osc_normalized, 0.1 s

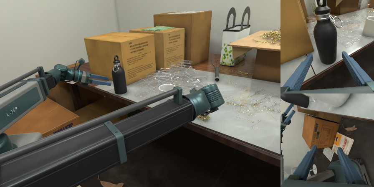R 575 351 40, -63 53 -57, 51 -27 -82, 56. L 346 688 83, 88 26 -39, 28 -96 0, 80. Camera 515 -265 441, 0 90 -43, 100 -5 -9

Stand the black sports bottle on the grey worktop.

[0.000, 0.000, 0.000, 0.000, 0.000, 0.000, -0.40, -0.034, -0.014, 0.001, 0.000, 0.000, 0.000, -1.00]
